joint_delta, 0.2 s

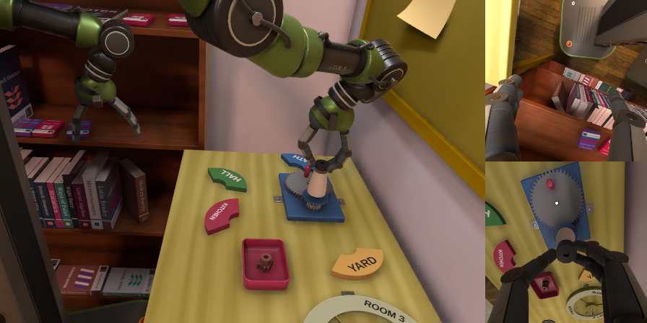R joints -15 33 46 25 -109 42, 566 -46 938, 1 -1 -100, 91 -42 2, 22, tips 0 -21 145, 12 18 146, -12 17 146. L joints 0 -46 121 0 -109 0, 106 221 913, 10 0 -100, -100 0 -10, 126, tips 0 75 145, 12 -74 147, -12 -74 147. Torso joints 815. Camera 174 -643 1339, 28 81 -51, 96 -29 7

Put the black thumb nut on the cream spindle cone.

R527416637632645834485t500519493i500488496m500488496 L500501500500499500500
